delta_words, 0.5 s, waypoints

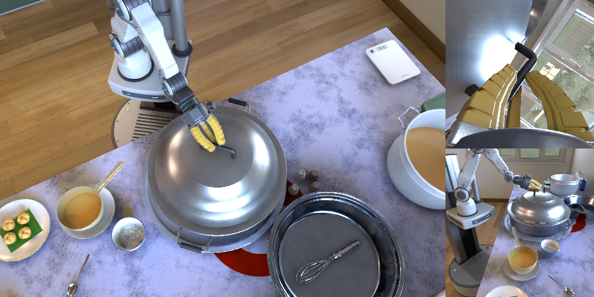R 0 1025 490, 56 38 -73, 72 -66 21, 16. Camera 1318, 1 90 43, 100 -2 0

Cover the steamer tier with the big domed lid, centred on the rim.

R left 1 down 2 away 1 tipleft 1 close 15
